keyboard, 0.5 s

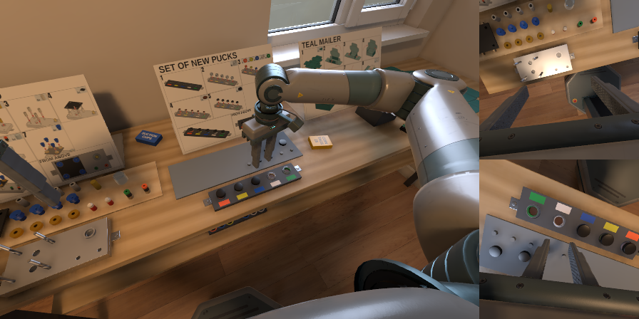R 72 498 424, 0 100 -1, -81 0 -58, 39. L -380 301 154, 0 100 0, 96 0 30, 128. Camera 1316, 0 76 65, 100 0 0

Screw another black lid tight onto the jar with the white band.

R> d17 f1 w47 q53
